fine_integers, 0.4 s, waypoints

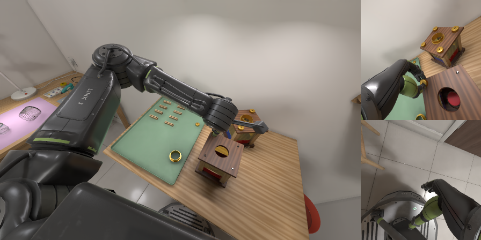R -64 -312 445, 37 52 -77, -37 -67 -64, 96, tips 15 -12 123, 21 106 124, 4 106 125, -13 107 122, -28 104 102. L 416 -17 1027, 0 -1 -100, -100 2 0, 9, tips 13 -35 123, 23 -58 124, 6 -60 124, -10 -42 56, -22 -41 51. Base. Head 19 48. Camera 93 25 1424, 63 22 -74, 32 -95 0
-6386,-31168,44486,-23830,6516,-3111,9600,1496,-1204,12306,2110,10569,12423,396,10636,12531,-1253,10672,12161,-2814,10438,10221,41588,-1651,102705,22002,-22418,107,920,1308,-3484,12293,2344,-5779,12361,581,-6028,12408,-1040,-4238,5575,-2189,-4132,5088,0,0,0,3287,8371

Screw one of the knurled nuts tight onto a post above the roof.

-6371,-31170,44484,-23839,6522,-3103,9600,1492,-1200,12307,2112,10562,12425,393,10631,12533,-1256,10666,12164,-2816,10434,10224,41558,-1620,102714,21934,-22434,-11,57,1717,-5074,11772,2240,-5301,12180,530,-5280,12083,-1016,-4229,5572,-2146,-4128,5083,7,-7,0,3281,8370
